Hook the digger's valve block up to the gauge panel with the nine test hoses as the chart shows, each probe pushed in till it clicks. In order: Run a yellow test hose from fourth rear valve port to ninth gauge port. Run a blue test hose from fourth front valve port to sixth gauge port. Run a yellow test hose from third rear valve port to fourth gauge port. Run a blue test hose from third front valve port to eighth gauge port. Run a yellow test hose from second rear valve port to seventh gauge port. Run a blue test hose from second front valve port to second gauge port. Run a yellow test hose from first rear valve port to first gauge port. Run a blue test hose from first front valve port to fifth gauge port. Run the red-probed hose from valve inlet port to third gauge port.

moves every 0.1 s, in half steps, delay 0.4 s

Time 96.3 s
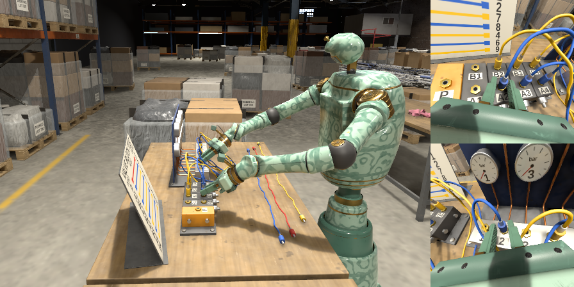C517 R485634619423555469463500593024e578597689 L491635533420556524529500596024e599586494

R556428558525484483500 L547442493478518480500
R553438571527482482500 L546440493476518480500
R553450581527482482500 L548440495474520481500
R556464589527482480500 L552444496473520479500
R559476592527482480500 L558452497475518478500
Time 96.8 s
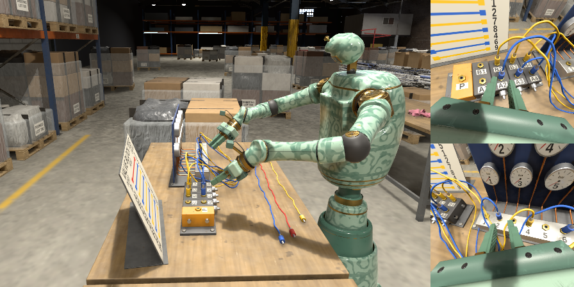C517 R500617630431566471454491588024e579585706 L502623531428566523538509592024e605574485

R559488594527482480500 L567466497475518478500
R559492592527482480500 L572480494474520481500
R561496594527480480500 L576490493474520481500
R561498594527482482500 L576494493475518478500
R560502596529482482500 L577498495475518478500e511476494
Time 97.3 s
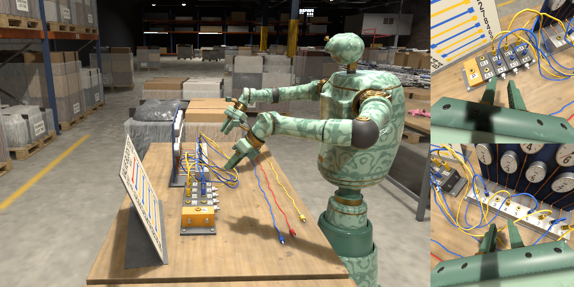C517 R515608653446582478439480576024e587572723 L516610529445582516554520581024e608564482

R559504594529482480500 L577502495475518478500
R559506594527482480500 L578506495473518479500
R560504596527482482500 L578508493473518479500
R562508596529482482500 L578512493475518478500
R561510594529482480500 L577516495475518478500
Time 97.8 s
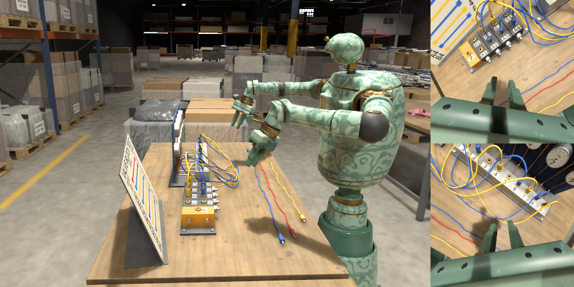C517 R530608677463592492423474559024e600566735 L536608527462592504571526566024e613559479

R559516594527482480500 L574522494475518478500
R557518595527484482500 L572528494473518479500
R559524592527484482500 L568536495473518479500
R559530590527482480500 L564544496475520478500
R556538589527482480500 L558550495475518478500
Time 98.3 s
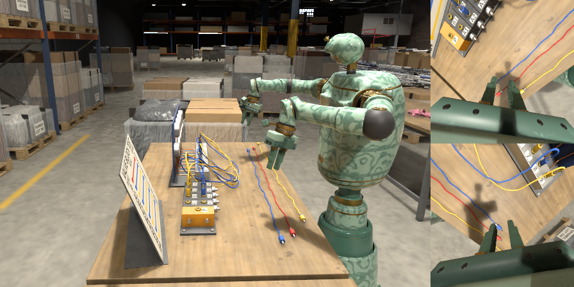C517 R546611702477597510411475539024e614562742 L555612526478597488584525547024e615557478

R553546585527482482500 L552556496475518478500
R550556580529482482500 L544562497475518478500
R547564572527482482500 L538564499476518480500
R538568560527482482500 L528562499476518480500
R532568547528484484500 L520558498476518480500
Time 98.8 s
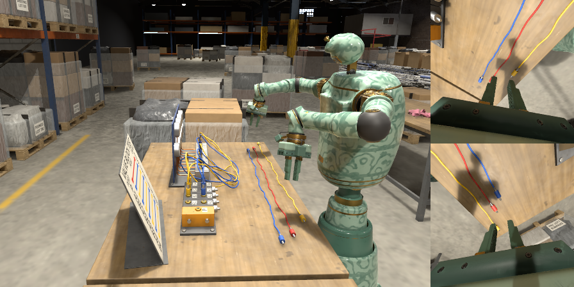C517 R560620725490595531403483519024e627562747 L571624524492594468595517527024e611560480

R523564532524486487500 L514552499478516484500
R514556522518488488500 L510542500483512487500
R509544513513490491500 L508532500488508490500
R505530507509494494500 L506522501493504493500
R505516503 L502510500
